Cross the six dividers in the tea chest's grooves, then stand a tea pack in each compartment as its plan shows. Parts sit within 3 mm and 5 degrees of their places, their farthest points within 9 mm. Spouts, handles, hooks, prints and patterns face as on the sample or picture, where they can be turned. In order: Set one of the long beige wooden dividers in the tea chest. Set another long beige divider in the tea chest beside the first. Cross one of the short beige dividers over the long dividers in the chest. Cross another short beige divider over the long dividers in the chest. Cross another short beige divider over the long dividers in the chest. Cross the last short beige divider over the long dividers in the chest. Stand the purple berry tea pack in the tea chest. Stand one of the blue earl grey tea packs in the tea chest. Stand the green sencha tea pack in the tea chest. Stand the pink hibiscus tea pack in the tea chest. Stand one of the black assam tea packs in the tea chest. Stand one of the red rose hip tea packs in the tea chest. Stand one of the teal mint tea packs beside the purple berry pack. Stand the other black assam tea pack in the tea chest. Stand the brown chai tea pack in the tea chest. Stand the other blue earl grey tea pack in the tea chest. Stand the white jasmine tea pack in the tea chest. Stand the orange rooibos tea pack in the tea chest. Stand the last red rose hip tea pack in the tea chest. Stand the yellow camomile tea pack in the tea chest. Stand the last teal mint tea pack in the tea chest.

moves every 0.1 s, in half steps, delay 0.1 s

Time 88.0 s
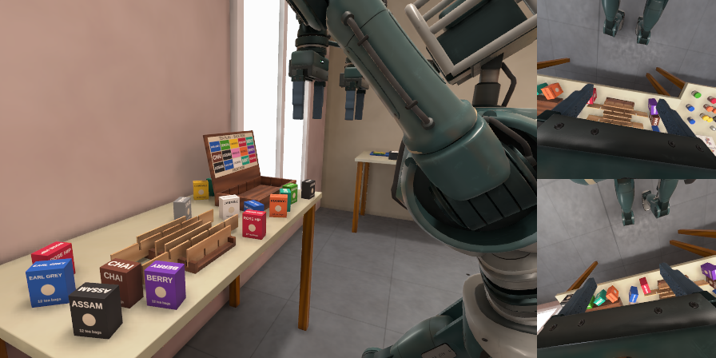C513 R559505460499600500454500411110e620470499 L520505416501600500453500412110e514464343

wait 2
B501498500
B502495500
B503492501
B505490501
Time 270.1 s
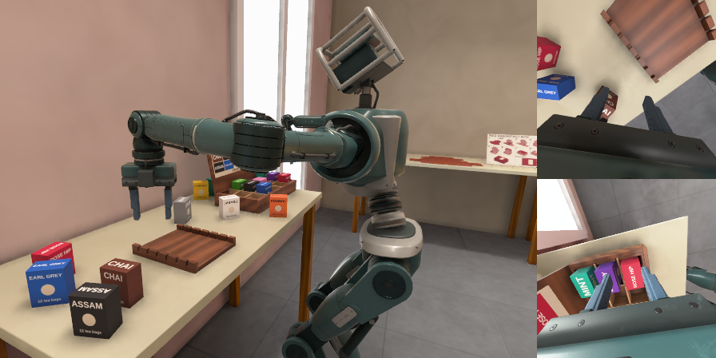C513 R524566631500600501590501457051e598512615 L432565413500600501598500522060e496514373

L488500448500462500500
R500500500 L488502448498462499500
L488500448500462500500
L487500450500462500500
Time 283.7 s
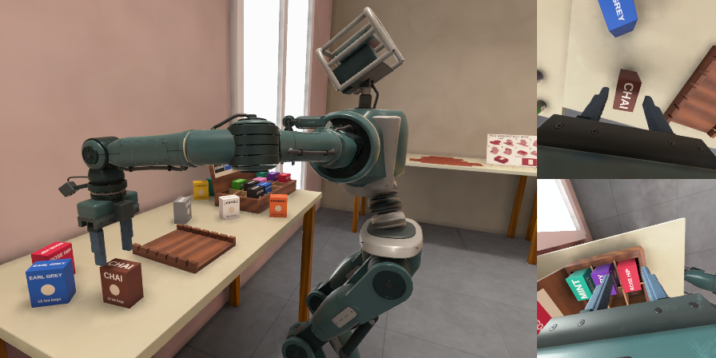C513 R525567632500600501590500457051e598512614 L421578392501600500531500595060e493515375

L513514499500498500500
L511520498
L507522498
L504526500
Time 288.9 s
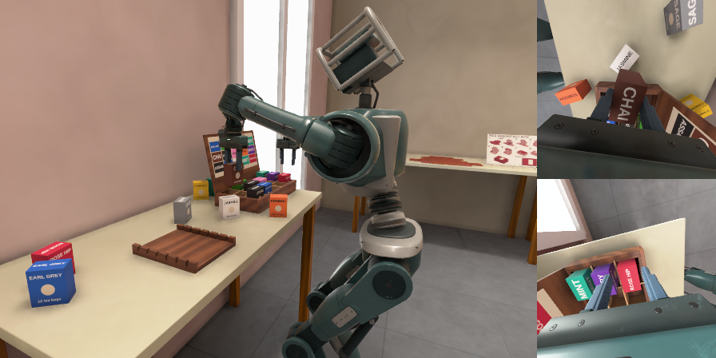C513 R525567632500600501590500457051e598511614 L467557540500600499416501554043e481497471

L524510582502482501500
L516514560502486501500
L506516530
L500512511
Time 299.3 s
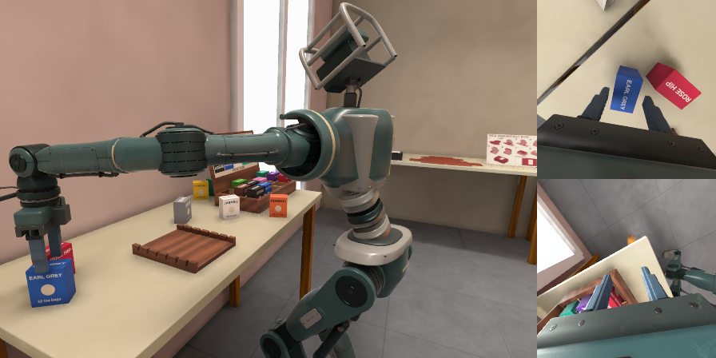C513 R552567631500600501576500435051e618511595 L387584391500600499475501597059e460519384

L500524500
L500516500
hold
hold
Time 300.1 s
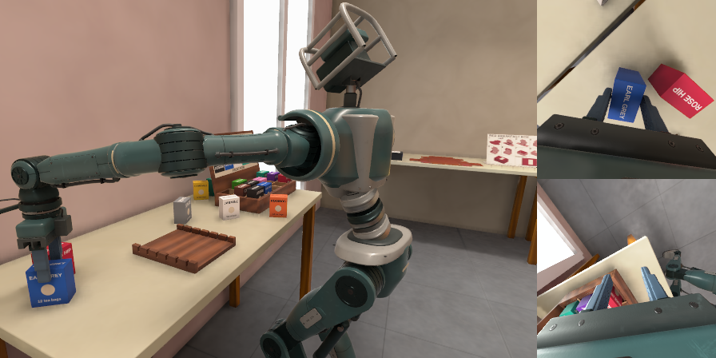C513 R552567631500600501576500435051e618511595 L387588391500600499475501597043e460520384

hold
hold
L500474500
L501446503500498500500
L505418510500492500500
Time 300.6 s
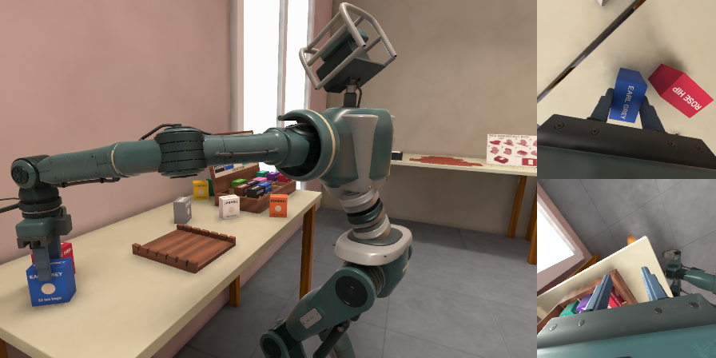C513 R552567631500600501576500435051e618511595 L387584391500600500475501597043e460519383

L510406519500488500500
L516406536500488500500
L524418554498488499500
L530436574498486499500
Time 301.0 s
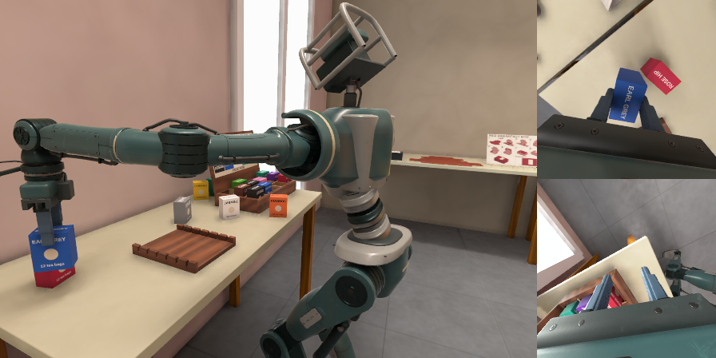C513 R552567631500600501576500435051e618511595 L389565397500600499467500595043e462518382

L535454586500486500500
L539474594501488498500
L539488599501488498500
L540496601501486498500
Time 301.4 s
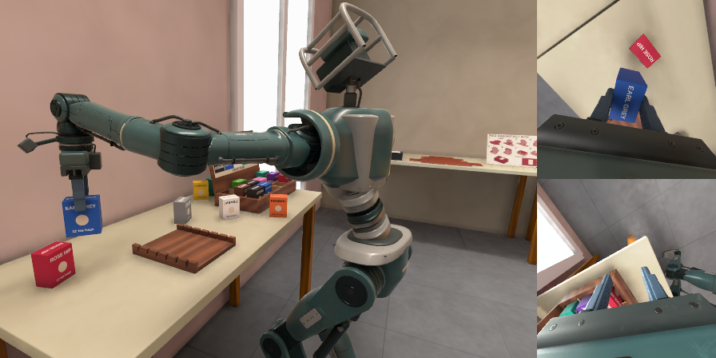C513 R552567631500600501576500435051e618511595 L397557415500600499458501591043e461517382

L541500599502486501500
L540500601502486501500
L540500601503486499500e481476527
L540500601501488498500e476474534
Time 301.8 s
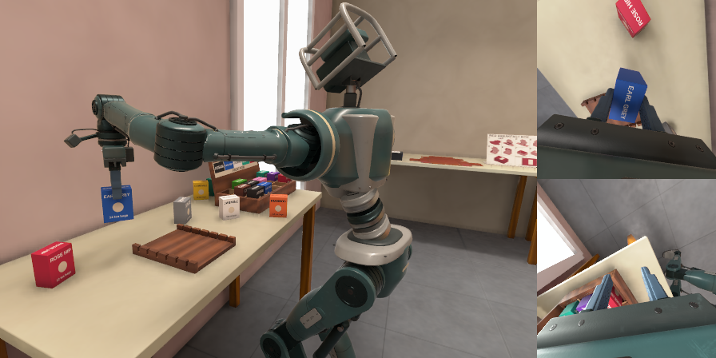C513 R552567631500600501576500435051e618511595 L406556437499600499449501586043e458514387

L541500599501488498500e474476539
L541502599501486498500e471476547
L539500599502486501500e472476549
L539500599502486501500e472476556
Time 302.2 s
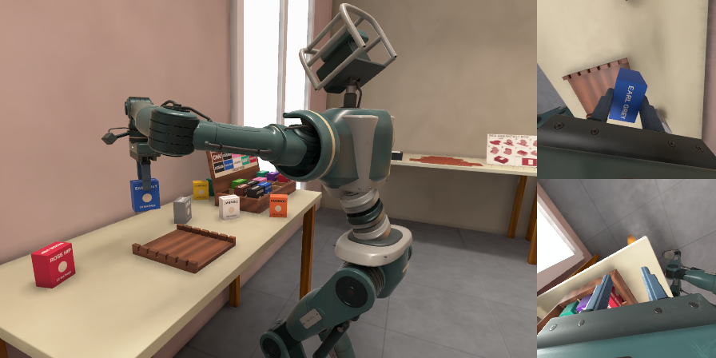C513 R552567631500600501576500435051e618511595 L415556458500600499441501581043e452509397

L540500601501486498500e474470561
L539500599500488500500
L539498599500488500500
L541498599503486499500
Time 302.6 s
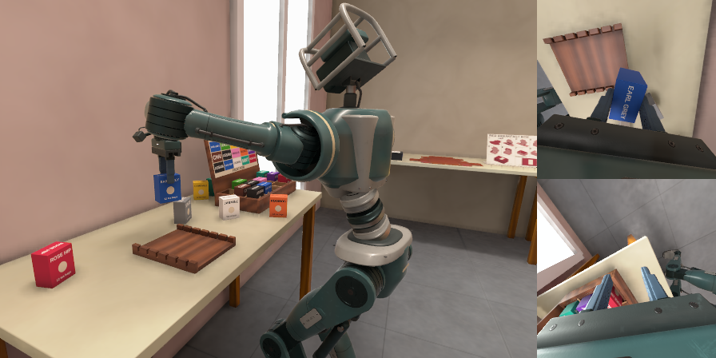C513 R552567631500600501576500435051e618511595 L423556479500600499434501575043e447503412

L539500599502486501500
L540500601500486500500
L540500601500488500500
L539498599502488501500
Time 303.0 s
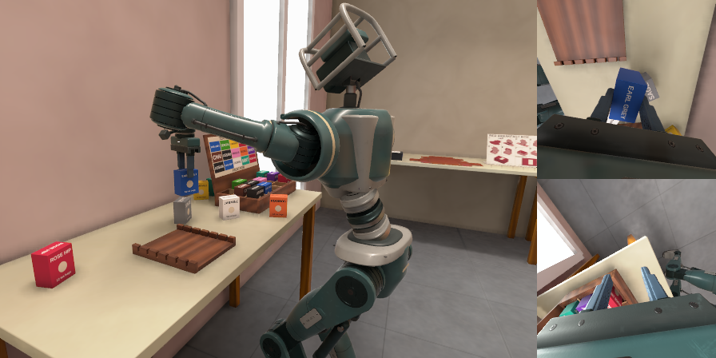C513 R552567631500600501576500435051e618511595 L432556501500600499426501567043e444499431

L540500597502486501500e505484592
L540500597502486501500e512486592
L539498599502488501500e515494594
L540498601501488498500e522496599
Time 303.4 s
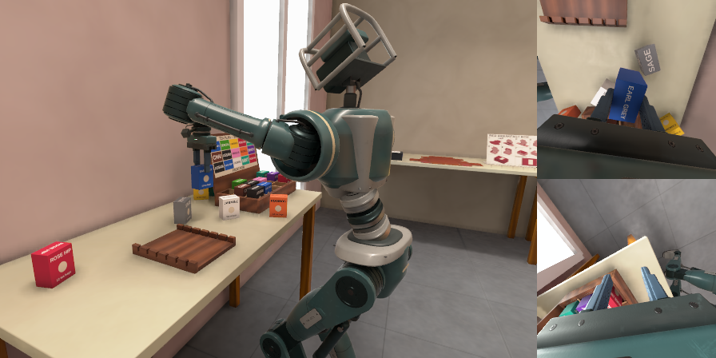C513 R552567631500600501576500435051e618512595 L441556522499600499420500560043e447497451

L541500599500488500500
L540502597502488501500
L539502599502486501500
L538504596500486500500
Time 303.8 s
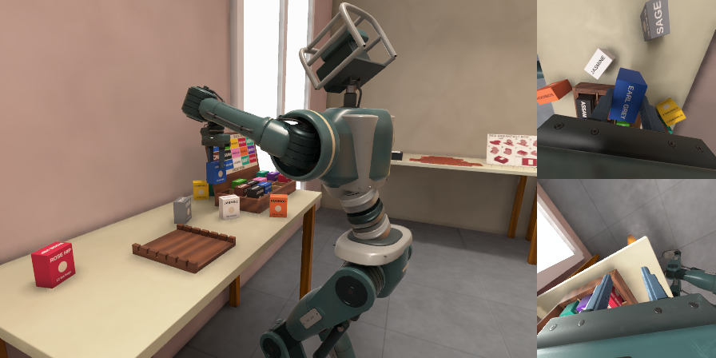C513 R552567631500600501576500435051e618511595 L450556543500600499414500552043e455498472

L538506592500488500500
L531510576502490501500
L522514555502492501500
L509514527
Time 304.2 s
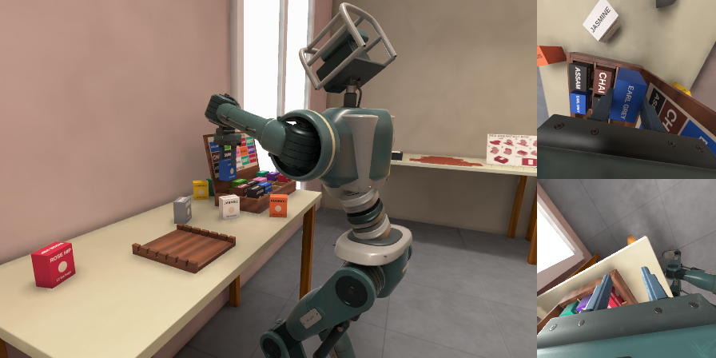C513 R552567631500600501576500435051e618511595 L457558561500600499410500544043e466502489

L503512510
L499508502
L500506500
hold
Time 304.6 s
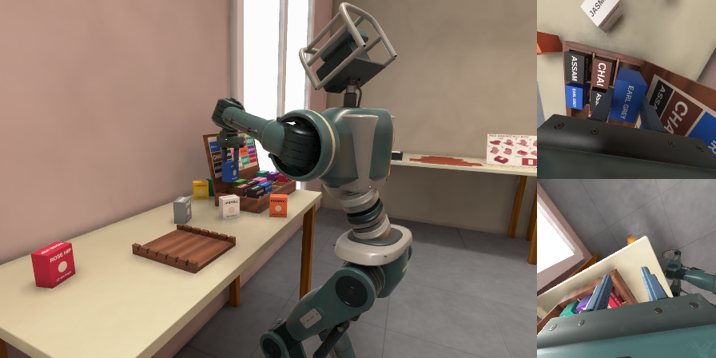C513 R552567631500600501576500435051e618511595 L458560564500600499410500543043e467503490

hold
hold
L499526497
L499558497501500503500
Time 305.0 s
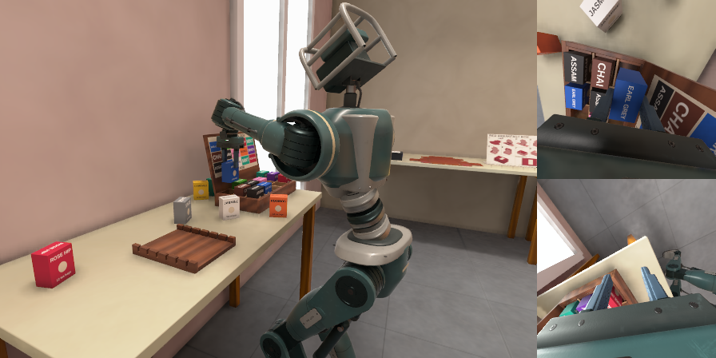C513 R552567631500600501576500435051e618511595 L458562564500600499410500543043e466504490

L499584497
L498590499
L498576499
L500554500
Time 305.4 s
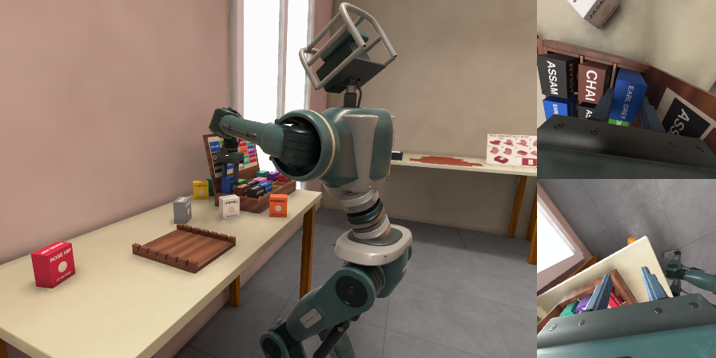C513 R552567631500600501576500435051e618511595 L458580563499600500410499543043e464512490

L500530500
L500512500
hold
L500500500
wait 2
L500502500
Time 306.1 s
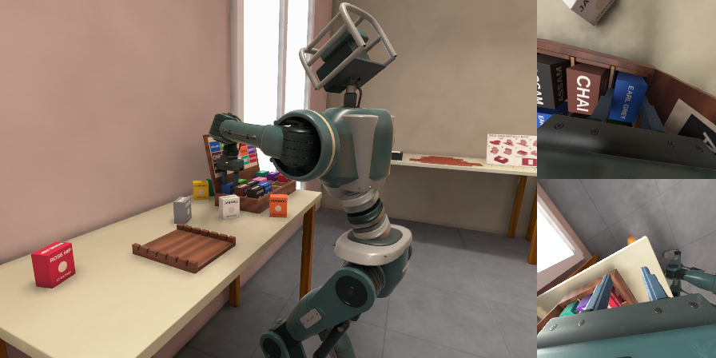C513 R552567631500600501576500435051e618511595 L458584563499600500410499543043e464515490

L500504500500500500508
hold
hold
hold
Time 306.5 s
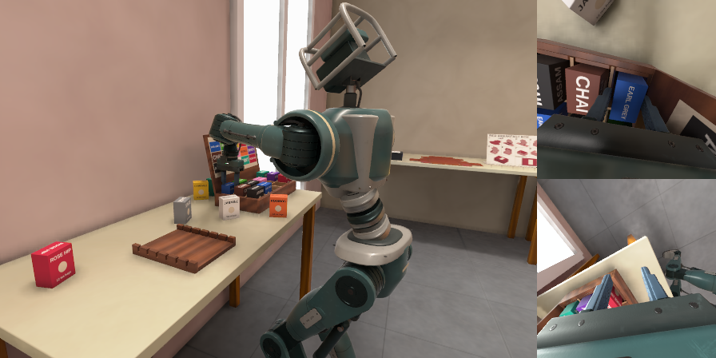C513 R552567631500600501576500435051e618511595 L458585563499600500410499543051e464515490

L500496500
L500472500
L501446498
L502428490497504503500
L503426480493510506509
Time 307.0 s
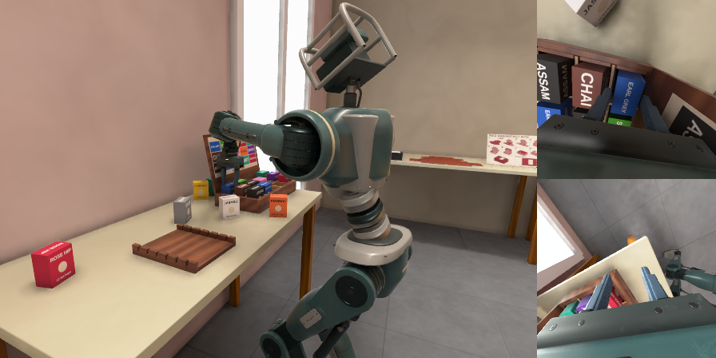C513 R552567631500600501576500435051e618511595 L458577563498600499410499544051e464509489

L505448459491518512500
L504478439487524517500
L504494429485526518500
L504498429483526517500
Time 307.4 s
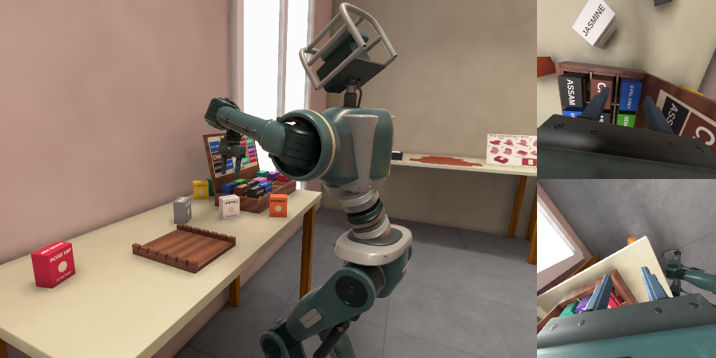C513 R552567631500600501576500435051e618511595 L459568553488599493418494557060e460500482

L506498429483526517500
L506500427480528518500
L506504429479526516500
L506508429477526515500
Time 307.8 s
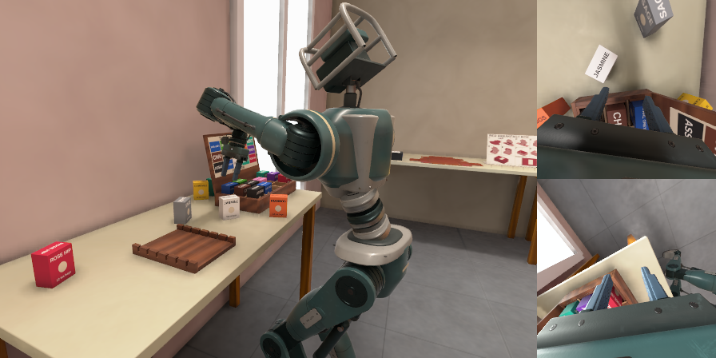C513 R552567631500600501576500435051e618511595 L460568538473595485432492573060e458495475

L504518435477526515500
L503528441478524513500e503490497
L502536462483518511500
L501538481486512508500
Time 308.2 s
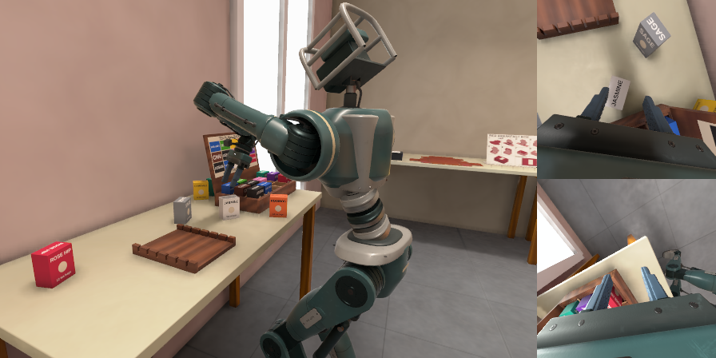C513 R552567631500600501576500435051e618511595 L460572524460589477447498585060e458493474

L500528494492506503500
L501512498
hold
hold
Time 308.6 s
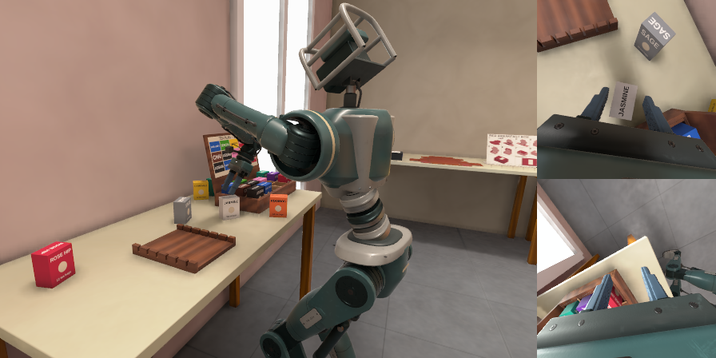C513 R552567631500600501576500435051e618511595 L461577523456586475451501587060e459494476

hold
L502516501
L504532501503500499500
L504540501
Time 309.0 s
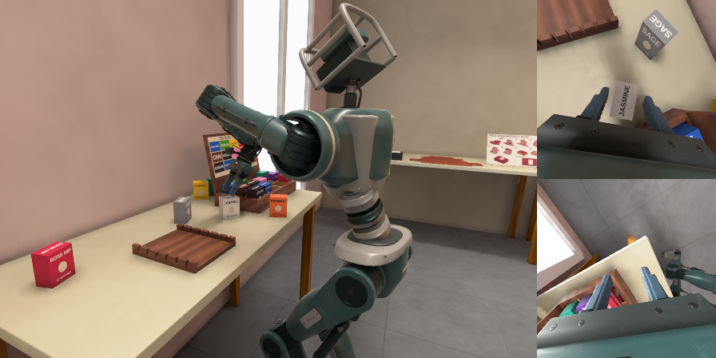C513 R552567631500600501576500435051e618511595 L461580523457587475451500587060e458496477

L502536501
L500528500
L500518500
hold
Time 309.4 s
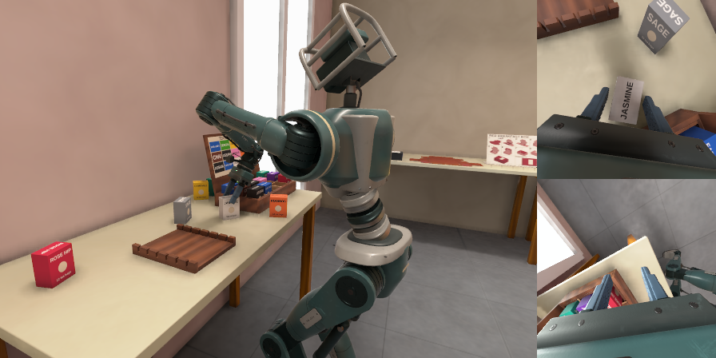C513 R552567631500600501576500435051e618511595 L461586523457587475451500587060e458500478

hold
L500500500500500500482
hold
hold
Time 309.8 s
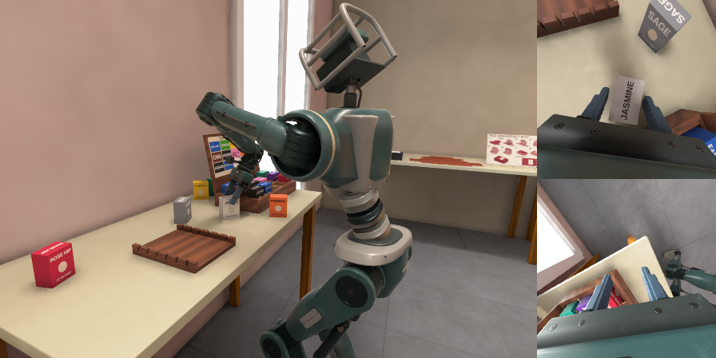C513 R552567631500600501576500435051e618511595 L461586523457587476451500587050e458500479

hold
hold
hold
L500480500499504497500
L502458501498512495500
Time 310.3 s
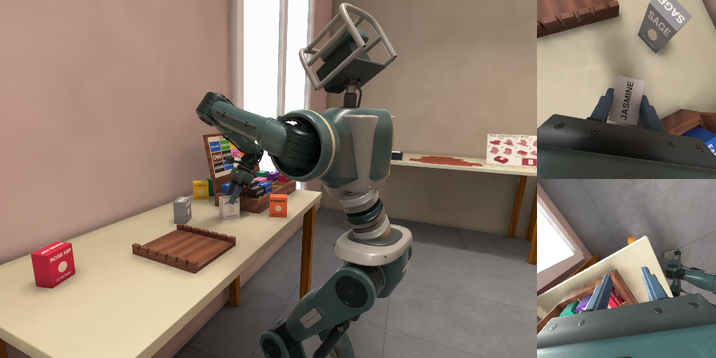C513 R552567631500600501576500435051e618511595 L461585523457587476452501587043e458499478

L503450503497522490500
L504456506497530486500
L503458508496534483500
L507460509496534483500
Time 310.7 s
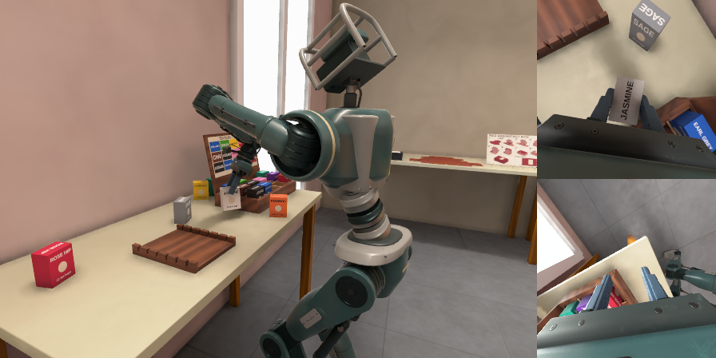C513 R552567631500600501576500435051e618511595 L462575524461590482471507595043e456494472

L509460514498534484500
L511460517498536484500
L514462520499536487500
L515464523499536487500
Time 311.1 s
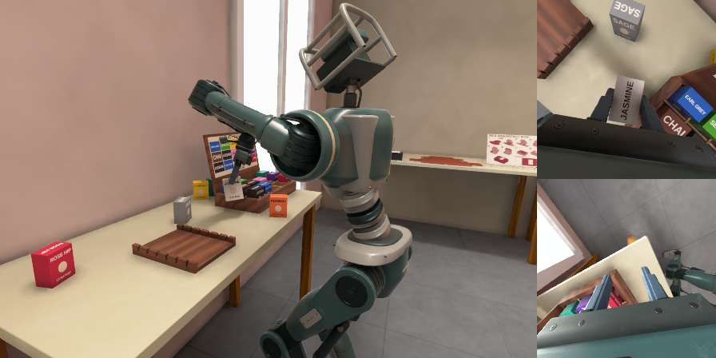C513 R552567631500600501576500435051e618511595 L464567528468594490498510599043e455491468

L517468528501536487500
L518472531500536489500
L522476532500536489500
L523478535502536490500
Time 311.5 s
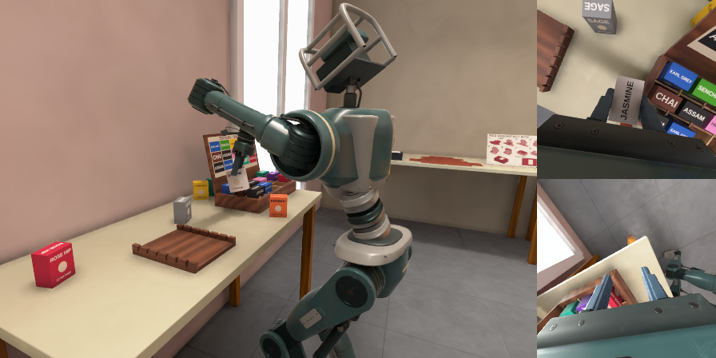C513 R552567631500600501576500435051e618511595 L469560534475597497525509596043e455491468

L524482537504538491500
L524486537504538491500
L526490538504538491500e506504513
L525492540505538493500
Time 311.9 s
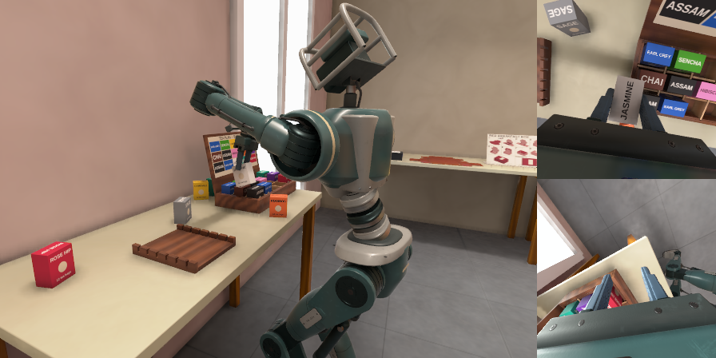C513 R552567631500600501576500435051e618512595 L474557542482598505551504586043e456492470

L525494540505538493500
L525496540505536493500
L525498540507536494500
L527498540508538495500
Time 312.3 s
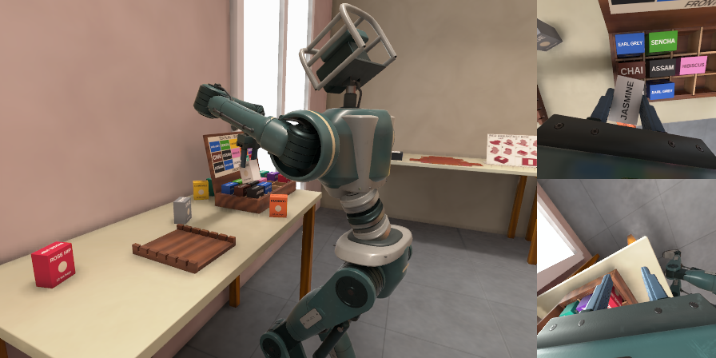C513 R552567631500600501576500435051e618512595 L480556551490599513573498568043e457495475

L525498540508538497500
L525500540510538497500
L525500540510536497500
L526498538510536497500
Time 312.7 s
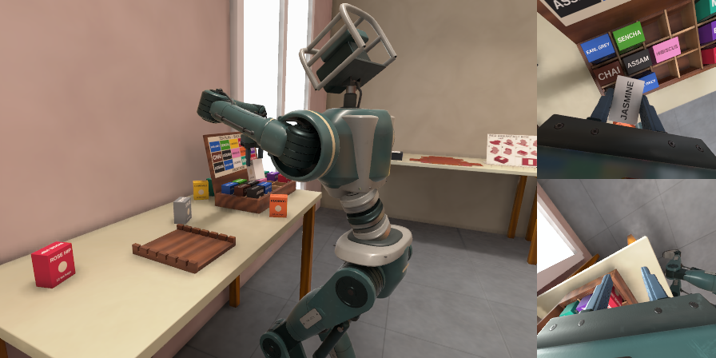C513 R552567631500600501576500435051e618512595 L485556559497598521589493544043e459498479

L527498540511536500500
L527500540511538500500
L527500540513538501500
L525500540513536501500
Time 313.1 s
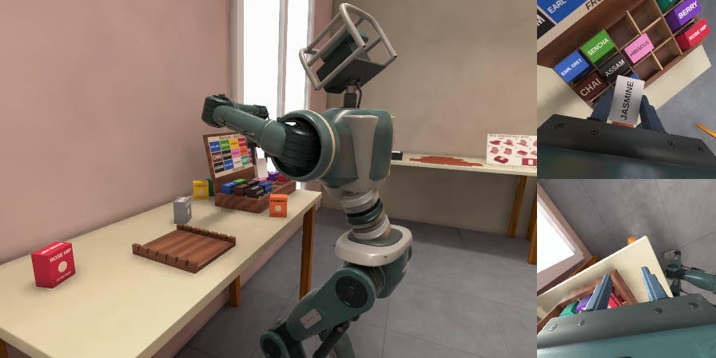C513 R552567631500600501576500435051e618512595 L491556568505596529598490517043e461502483

L525500540513536501500
L525500540515536501500
L525500540516534504500
L525500540516534504500
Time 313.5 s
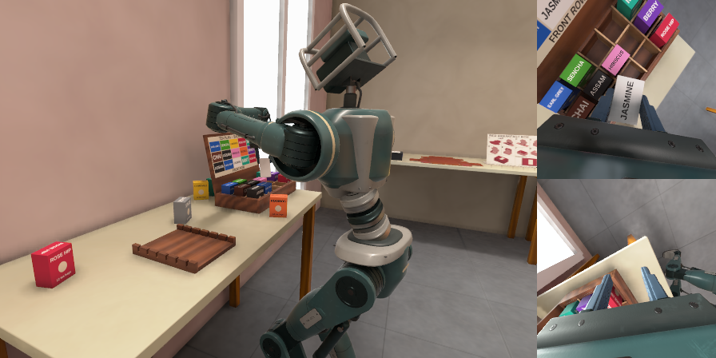C513 R552567631500600501576500435051e618512595 L497556576512592536599491490043e463506487

L525502540516536504500
L525504540516534504500
L524506537517534506500
L522510532517530506500
